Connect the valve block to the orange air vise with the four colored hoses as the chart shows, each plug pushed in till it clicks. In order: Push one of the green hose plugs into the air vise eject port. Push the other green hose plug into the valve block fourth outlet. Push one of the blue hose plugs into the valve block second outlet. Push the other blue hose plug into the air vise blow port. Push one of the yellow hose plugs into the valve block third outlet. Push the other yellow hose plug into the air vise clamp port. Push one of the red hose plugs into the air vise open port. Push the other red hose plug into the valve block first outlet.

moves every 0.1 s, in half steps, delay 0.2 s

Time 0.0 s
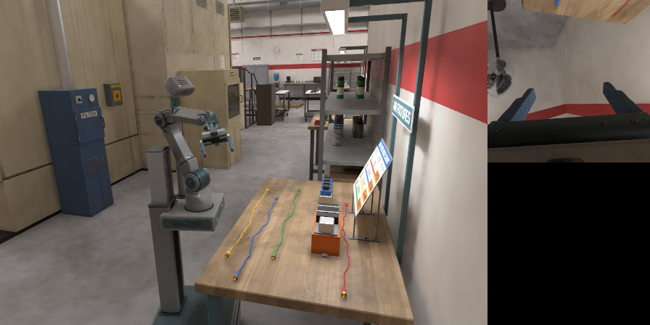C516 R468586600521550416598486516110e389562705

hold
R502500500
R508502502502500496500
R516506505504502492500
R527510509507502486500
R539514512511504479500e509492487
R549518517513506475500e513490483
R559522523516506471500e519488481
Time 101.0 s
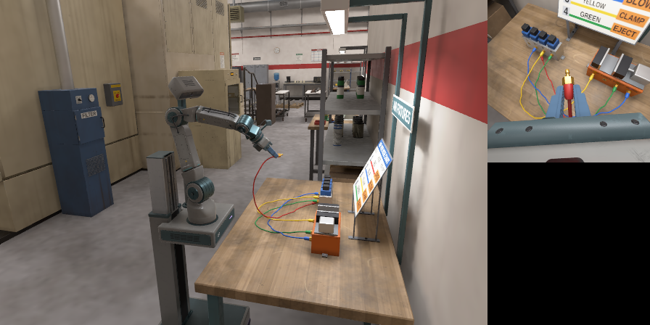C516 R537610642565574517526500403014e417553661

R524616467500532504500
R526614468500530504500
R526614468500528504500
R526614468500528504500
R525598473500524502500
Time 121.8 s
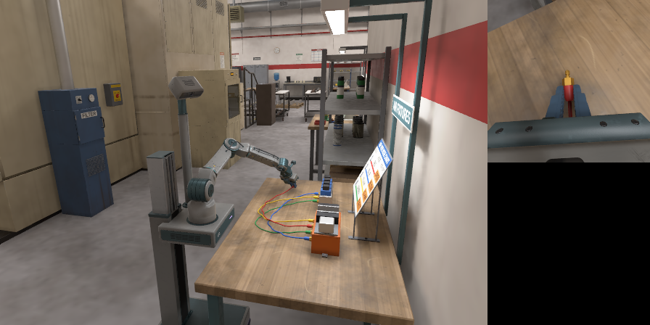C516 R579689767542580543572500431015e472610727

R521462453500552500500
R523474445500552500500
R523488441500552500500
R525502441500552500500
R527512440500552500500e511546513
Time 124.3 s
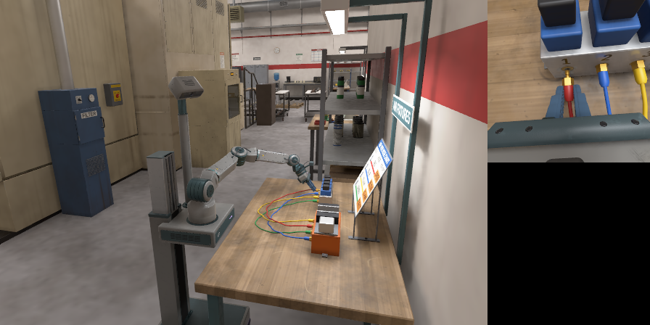C516 R607686734558580483472500404015e488624724

R506496500500500498500
hold
hold
R514496497
R524496493
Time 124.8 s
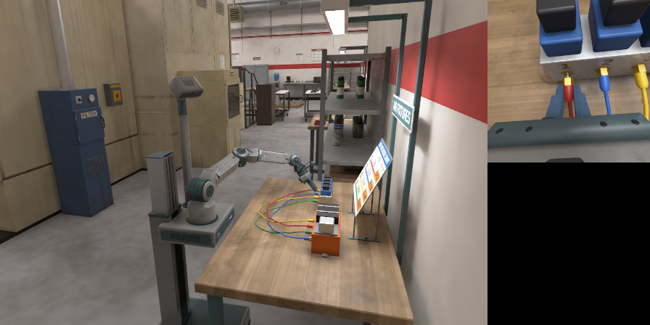C516 R607686734557580483471500404015e489625723

R528496492
R526496493
R526498495
R520498495
R510498497
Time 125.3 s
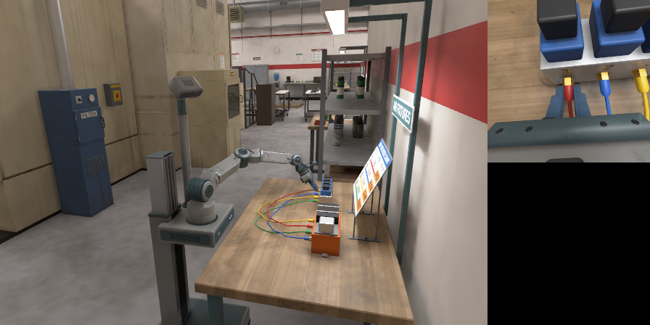C516 R610686733556581483471500404015e493626721

R504498498
R502498498
R502498498
R502496500
hold
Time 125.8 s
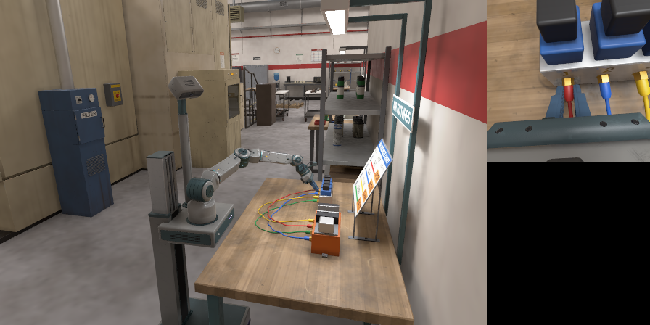C516 R610686733557580483472500404015e491625722

hold
R500496498
R498498500500500498521
hold
hold
hold
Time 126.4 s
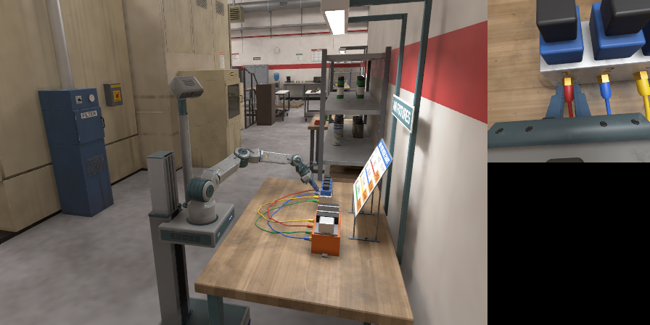C516 R610686733558580483472500404029e491625722

R498498502500500500524
R494488502
R484474503
R462448508
R441424515
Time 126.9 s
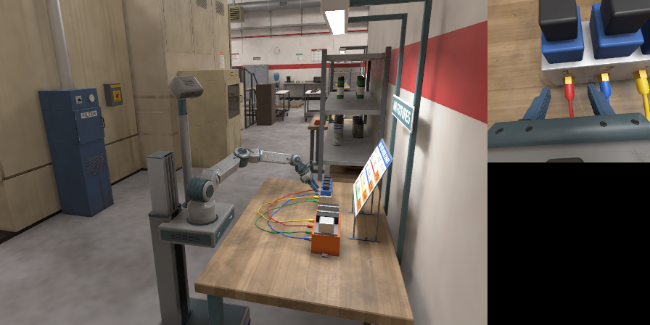C516 R609684733558580483472500404060e489623723

R425412520
R417414523
R413416525
R413420525
R423432520
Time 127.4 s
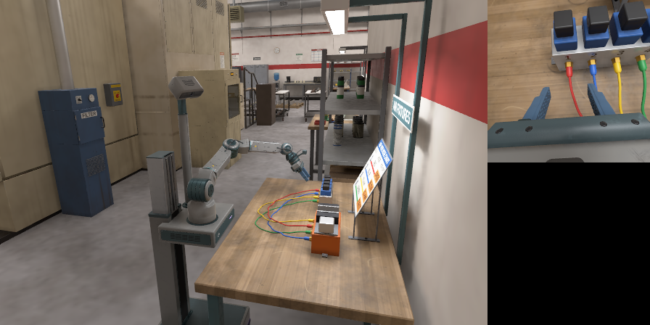C516 R591664739558580484472501404060e469608727

R437446516
R461466510
R480482505
hold
hold
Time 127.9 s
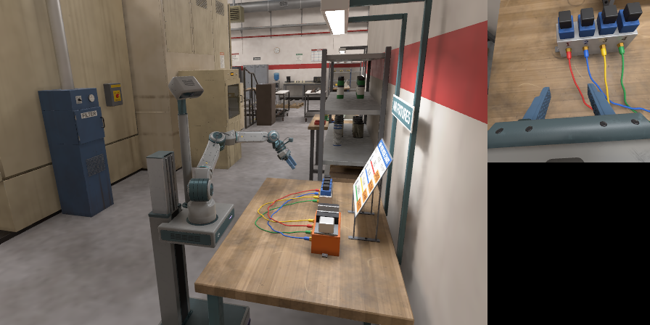C516 R574649744558580483472501404060e455601727

R500500500
hold
hold
hold
hold
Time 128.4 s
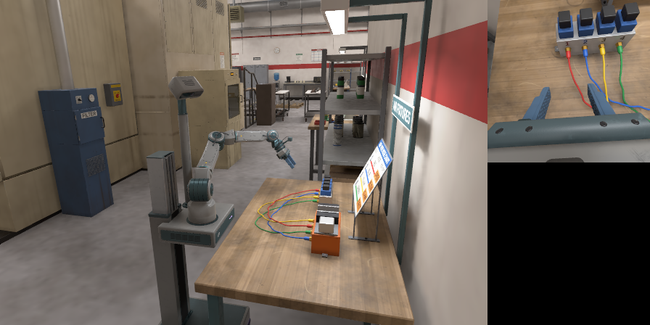C516 R574649744558580483472500404060e455601727

hold
hold
hold
hold
hold
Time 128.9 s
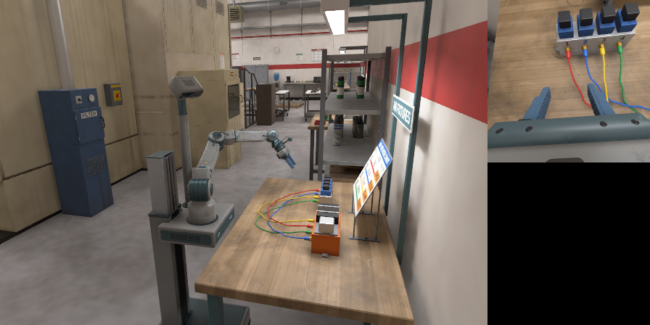C516 R574649744558580483472500404060e455601727

done
